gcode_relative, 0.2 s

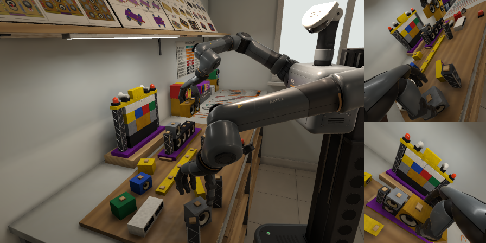R 590 -72 229, -1 1 -100, 93 -37 -2, 45, tips 17 15 124, 26 76 125, 6 77 125, -15 77 121. L 546 436 109, 0 0 -100, -64 77 0, 62, tips 17 -7 124, 27 -86 125, 6 -86 125, -16 -86 121. Base. Camera 539 950 508, 8 -94 -34, -100 -7 -5

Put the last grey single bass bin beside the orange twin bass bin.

T1 G91 G1 X30.3 Y-15.1 Z-19.7 A0.1 B-0.3 C1.0 S29.8
T2 G91 G1 X0.0 Y0.0 Z0.0 A0.0 B0.0 C0.0 S62.8
